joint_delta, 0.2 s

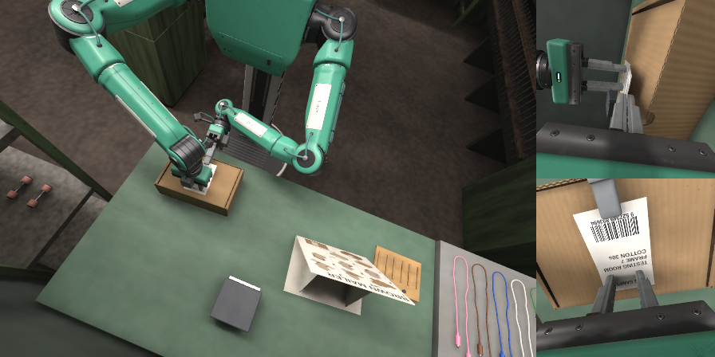R joints 94 11 -114 85 -84 67 69, 595 11 98, 1 0 -100, -7 100 -1, 30. L joints 60 14 -111 115 -21 -113 17, 500 6 103, 97 10 -21, -21 -2 -98, 0. Torso joints 648. Base. Camera 857 250 864, -46 -3 -89, -36 92 15

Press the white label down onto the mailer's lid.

R497498498498499499500501 L500500501501501500499513 B500500500
